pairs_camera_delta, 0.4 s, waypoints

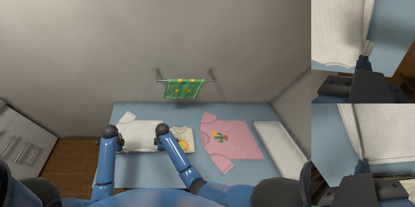R 35 306 819, 0 72 69, 1 -69 72, 3. L -228 286 770, 0 65 76, -1 76 -65, 4. Base. Head 0 52. Camera 866, 0 -62 -78

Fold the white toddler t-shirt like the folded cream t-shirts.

R: position x=+0 y=-8 z=+5 rotation rx=-7.1 ry=+0.3 rz=-0.2 grip=-3 | L: position x=+0 y=-31 z=+26 rotation rx=-5.7 ry=+0.0 rz=+0.0 grip=-4 | base forward=+0 left=+0 turn_left=+0.0 | head pan=+0.0 tilt=+0.2
